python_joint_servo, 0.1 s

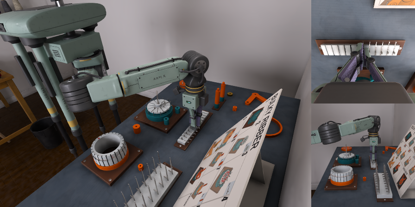R joints 44 104 -86 100 105 -92 56, 730 63 41, 0 0 -100, 0 -100 0, 1. Torso joints 579. Base. Camera 983 -438 516, -55 62 -55, 79 60 -11
arm.servo_j([0.769, 1.815, -1.497, 1.738, 1.825, -1.598, 0.984])
arm.gripper.move(0.001)
torso.move(0.579)
base.move(0.000, 0.000, 0.000)

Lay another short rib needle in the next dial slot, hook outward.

arm.servo_j([0.771, 1.829, -1.472, 1.734, 1.842, -1.620, 0.968])
arm.gripper.move(0.000)
